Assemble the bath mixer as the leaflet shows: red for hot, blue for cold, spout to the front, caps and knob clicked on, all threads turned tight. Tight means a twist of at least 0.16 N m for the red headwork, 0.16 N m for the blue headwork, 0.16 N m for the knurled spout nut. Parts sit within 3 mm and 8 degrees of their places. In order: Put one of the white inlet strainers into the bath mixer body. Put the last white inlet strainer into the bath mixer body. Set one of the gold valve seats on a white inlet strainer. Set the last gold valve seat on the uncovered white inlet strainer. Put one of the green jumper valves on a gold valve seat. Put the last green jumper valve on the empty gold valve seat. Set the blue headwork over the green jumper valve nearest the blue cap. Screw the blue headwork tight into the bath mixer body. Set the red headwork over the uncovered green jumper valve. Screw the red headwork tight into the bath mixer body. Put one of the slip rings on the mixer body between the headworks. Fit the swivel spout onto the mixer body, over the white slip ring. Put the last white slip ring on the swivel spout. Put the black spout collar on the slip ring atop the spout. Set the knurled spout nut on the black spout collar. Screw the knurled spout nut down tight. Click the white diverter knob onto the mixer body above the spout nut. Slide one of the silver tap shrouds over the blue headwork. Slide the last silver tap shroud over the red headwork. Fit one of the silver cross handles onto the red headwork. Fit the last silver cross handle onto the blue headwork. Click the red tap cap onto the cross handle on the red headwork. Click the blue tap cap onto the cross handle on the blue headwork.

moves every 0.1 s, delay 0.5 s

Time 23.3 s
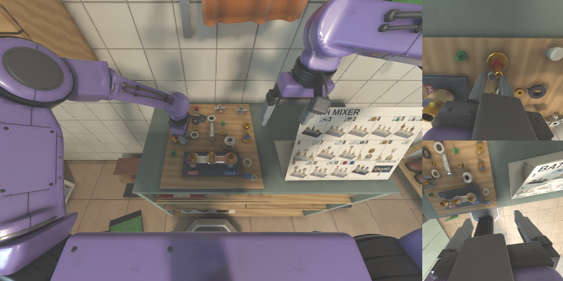C557 R547583317500600500600500501094e609523260 L470652346500600500517500599032e431539299 E500557

L500500500500500500477
hold
hold
hold
hold
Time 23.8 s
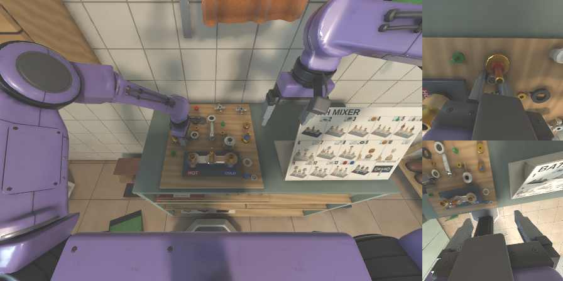C557 R547583317500600500600500501094e609523260 L470655346500600500517500599032e432541300 E500557

hold
R499511497500494500460e507510506 L500492500500501500500e496497498
R498525494500487500460e513520512 L500484499500504500500e493492495
R497544489500477500460e518529517 L502474495500515500500e487487492
R496559485500469500478e519534520 L504469489500526500500e484485489
R494570482500463500500 L507468483500536500500e481485488
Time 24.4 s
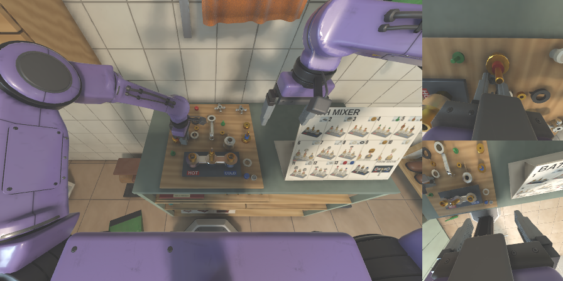C557 R547583317500600500600500501094e609523260 L470655346500600500517500599020e432541300 E500557

R493575481500460500500 L510469476500541500500e481485487
R493577480500458501500e508530521 L511472472500543500500e482487487
R493577480500458501500e505530522 L512475468500543500500e483488488
R494577480501458501500e502531524 L513477467500544501500e484490489
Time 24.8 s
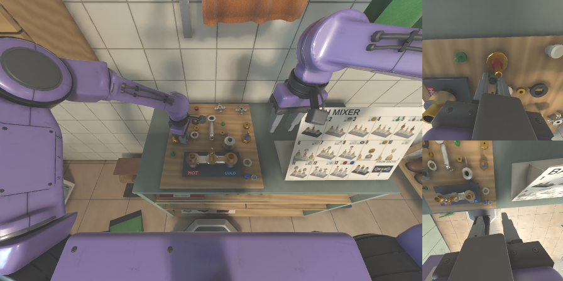C557 R547591315500600500599500515031e612527263 L470650346500600500524500597020e430539299 E500557

R494577481501459501500e500534527 L514479466500544500500e485492490
R494573484501461501500e498534527 L514480465500544500500e486494491
R495567487500465501500e495532525 L514481465499543500500e486495492
R497552492500475500500e495526520 L514481464500543500500e487497493
